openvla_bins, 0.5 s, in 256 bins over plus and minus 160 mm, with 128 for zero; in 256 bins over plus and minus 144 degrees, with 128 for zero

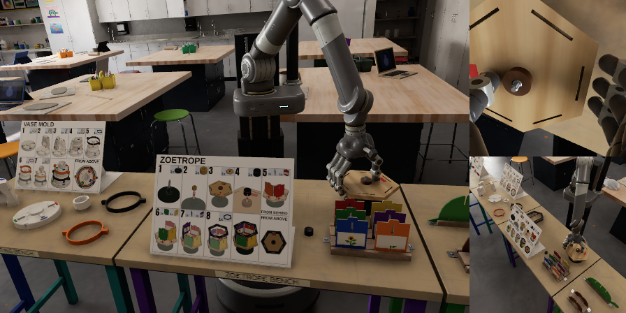R 408 81 1159, 16 89 42, -96 23 -13, 117, tips 0 -73 176, 30 68 178, 0 68 178, -30 68 178. Base. Camera 673, -7 -91 -40

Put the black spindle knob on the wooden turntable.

127 113 121 127 128 128 177 128 136 128 128 121 128 128 121 128 128 122 128 128 128 128
